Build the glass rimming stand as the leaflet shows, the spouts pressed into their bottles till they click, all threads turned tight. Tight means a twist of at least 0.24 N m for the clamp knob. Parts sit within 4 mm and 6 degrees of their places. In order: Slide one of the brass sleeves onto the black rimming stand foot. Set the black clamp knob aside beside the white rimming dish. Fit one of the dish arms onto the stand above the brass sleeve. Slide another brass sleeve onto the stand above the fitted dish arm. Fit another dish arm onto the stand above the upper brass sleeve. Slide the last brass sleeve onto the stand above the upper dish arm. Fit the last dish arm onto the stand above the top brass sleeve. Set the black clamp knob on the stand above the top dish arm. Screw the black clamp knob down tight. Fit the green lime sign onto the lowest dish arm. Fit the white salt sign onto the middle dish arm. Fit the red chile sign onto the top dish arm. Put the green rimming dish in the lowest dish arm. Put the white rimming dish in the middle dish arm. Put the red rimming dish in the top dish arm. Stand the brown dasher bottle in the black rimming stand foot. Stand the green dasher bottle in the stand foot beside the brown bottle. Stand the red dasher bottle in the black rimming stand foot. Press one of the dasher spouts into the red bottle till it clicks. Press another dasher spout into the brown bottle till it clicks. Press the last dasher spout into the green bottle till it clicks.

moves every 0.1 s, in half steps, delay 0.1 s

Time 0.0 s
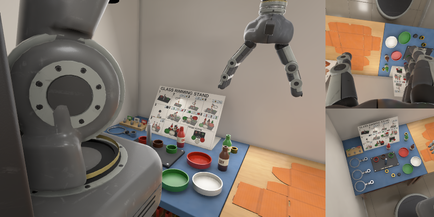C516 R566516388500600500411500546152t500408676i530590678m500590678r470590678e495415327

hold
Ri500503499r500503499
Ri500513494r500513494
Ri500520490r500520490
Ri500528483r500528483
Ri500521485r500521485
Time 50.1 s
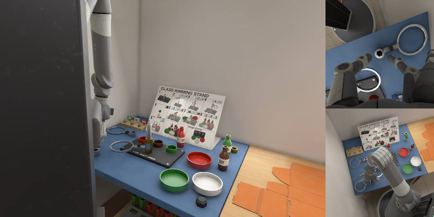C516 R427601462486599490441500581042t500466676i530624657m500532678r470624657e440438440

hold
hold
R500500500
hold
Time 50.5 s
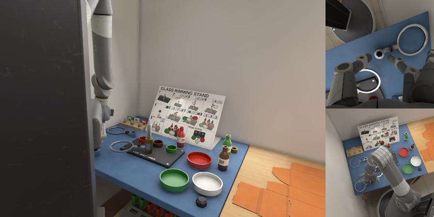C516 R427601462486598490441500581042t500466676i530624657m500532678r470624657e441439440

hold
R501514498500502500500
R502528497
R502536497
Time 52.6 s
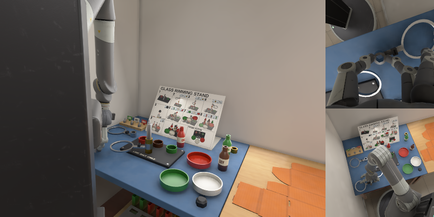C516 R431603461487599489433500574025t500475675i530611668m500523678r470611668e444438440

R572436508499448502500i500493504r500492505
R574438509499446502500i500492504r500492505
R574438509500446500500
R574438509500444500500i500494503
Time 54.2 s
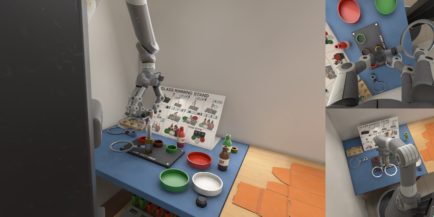C516 R488564468508598482419496442025t500475675i530595677m500523678r470595676e461425415

hold
hold
R500498500
hold
hold
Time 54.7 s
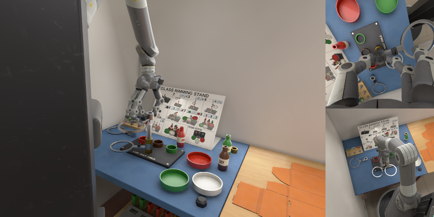C516 R488566468508598483418497442025t500475675i530595677m500523678r470595676e461425416

hold
R499512502498500499500
R499526502497502501500
R501528503497502501500e502514524
R502524501e500512519
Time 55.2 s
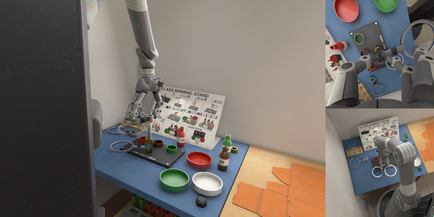C516 R488570468508598481418496443025t500475675i530595677m500523678r470595676e462428420

R498522499
R498526499
R500542500
R500556500
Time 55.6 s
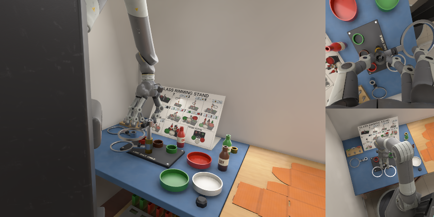C516 R488577468508598481418496443025t500475675i530595677m500523678r470595676e463431424

R500560500
R500556500
R498540499
R498524499
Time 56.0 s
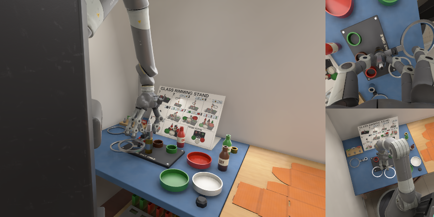C516 R487590468508598481418496443025t500475675i530595677m500523678r470595676e466438431

R500510500
hold
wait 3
R500500500500500500500t500514495m500477491
R502498501t500501500m500499500
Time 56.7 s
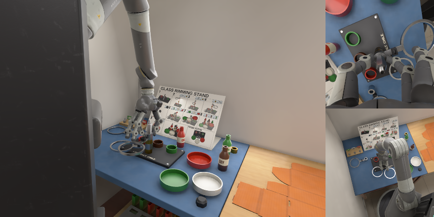C516 R488591468508598482418496443025t500475675i530595677m500523678r470595676e466439432

Rt500498500m500501500
R502500501t500497500m500502500
Rt500496500m500502499
Rt500493500i500509496m500505499r500508496
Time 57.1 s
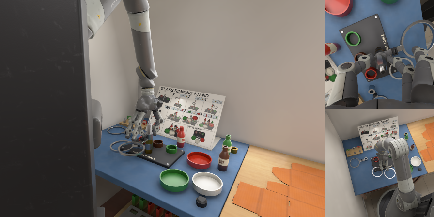C516 R488591468508598482418496443032t500473675i530595677m500527678r470595676e467439432

Ri500517491m500506499r500517491
Ri500521487m500504500r500519489
R500494500i500518487r500516489
R500476500500504500500t500498501i500512491r500513490
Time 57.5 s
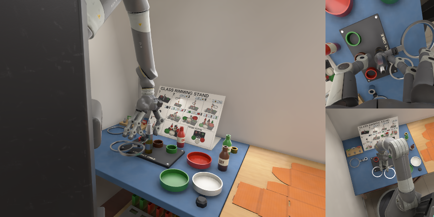C516 R488590469508598481418496443042t500467675i530615665m500532678r470614666e467438431

R500452500500510500500i500509493r500510492
R501430498500528500500
R501418498500548500500r500503497
R502414501500558500500i500501499
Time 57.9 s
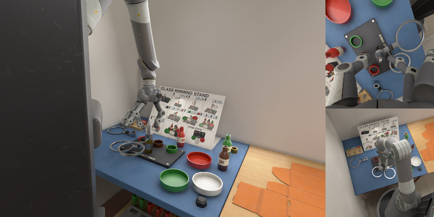C516 R488576468504598481408497462044t500466676i530624658m500533678r470623658e463431423

R502414501500562500500t500501500m500499500r500501499
R502414501500562500500
R504416500500562500500
R512424500497564501500i500502498
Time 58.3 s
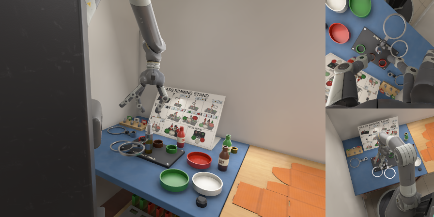C516 R488557468496598482400497508043t500466676i530623659m500532678r470624657e458424414

R520438502497562501500
R536458505499562502500
R553478505500564500500
R568500507500562500500
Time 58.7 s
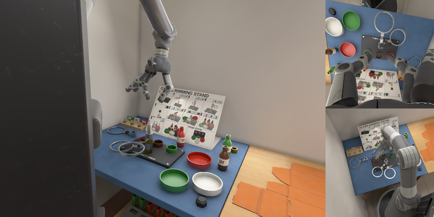C516 R496547470488598486416497555042t500466676i530623659m500532678r470624657e459423412

R577512511500562500500
R583518509498562499500
R585520509498560499500
R584520510501560498500
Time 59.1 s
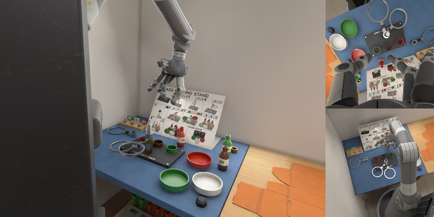C516 R513550472482598492451499587042t500466676i530623659m500532678r470624657e468429417

R583520509501562498500
R583520509501562498500
R583522509501562498500
R584522510501562498500
